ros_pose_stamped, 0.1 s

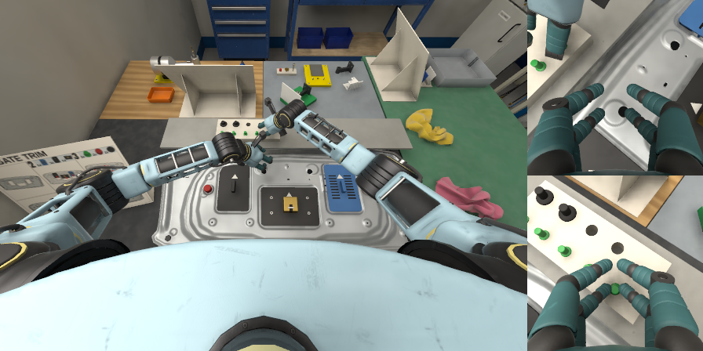R 621 -13 49, 46 34 -82, 59 -80 0, 4, tips 19 -11 131, 19 10 131, -19 12 131, -19 -13 131. L 472 1 52, 36 -46 -81, -78 -62 0, 27, tips 18 22 131, 19 -21 131, -19 -22 131, -19 21 131. Base. Head 0 64. Camera 116 0 635, 43 0 -90, 0 -100 0
right_pose: {position: {x: 0.6214, y: -0.0131, z: 0.0493}, orientation: {x: -0.906, y: -0.298, z: -0.286, w: 0.096}}
right_gripper: {position: 0.0044}
right_thumb: {thumb_x: 0.0185, thumb_y: -0.0106, thumb_z: 0.1313}
right_index: {index_x: 0.0186, index_y: 0.0099, index_z: 0.1314}
right_middle: {middle_x: -0.0186, middle_y: 0.0123, middle_z: 0.1314}
right_ring: {ring_x: -0.0186, ring_y: -0.0126, ring_z: 0.1315}
left_pose: {position: {x: 0.4725, y: 0.0013, z: 0.0521}, orientation: {x: 0.857, y: -0.413, z: 0.276, w: 0.134}}
left_gripper: {position: 0.0269}
left_thumb: {thumb_x: 0.0183, thumb_y: 0.0216, thumb_z: 0.1308}
left_index: {index_x: 0.0186, index_y: -0.0214, index_z: 0.1309}
left_middle: {middle_x: -0.0186, middle_y: -0.0215, middle_z: 0.1308}
left_ring: {ring_x: -0.0186, ring_y: 0.0211, ring_z: 0.1310}
base: {forward: 0.0000, left: 0.0000, turn_left: 0.000}
head: {pan: 0.001, tilt: 1.120}

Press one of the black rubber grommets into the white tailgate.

right_pose: {position: {x: 0.6215, y: -0.0133, z: 0.0480}, orientation: {x: -0.906, y: -0.297, z: -0.285, w: 0.095}}
right_gripper: {position: 0.0000}
right_thumb: {thumb_x: 0.0185, thumb_y: -0.0056, thumb_z: 0.1313}
right_index: {index_x: 0.0186, index_y: 0.0044, index_z: 0.1314}
right_middle: {middle_x: -0.0186, middle_y: 0.0124, middle_z: 0.1304}
right_ring: {ring_x: -0.0186, ring_y: -0.0128, ring_z: 0.1303}
left_pose: {position: {x: 0.5062, y: 0.0303, z: 0.0610}, orientation: {x: 0.883, y: -0.356, z: 0.284, w: 0.115}}
left_gripper: {position: 0.0281}
left_thumb: {thumb_x: 0.0183, thumb_y: 0.0220, thumb_z: 0.1307}
left_index: {index_x: 0.0186, index_y: -0.0223, index_z: 0.1308}
left_middle: {middle_x: -0.0186, middle_y: -0.0225, middle_z: 0.1309}
left_ring: {ring_x: -0.0186, ring_y: 0.0222, ring_z: 0.1308}
base: {forward: 0.0001, left: -0.0001, turn_left: 0.000}
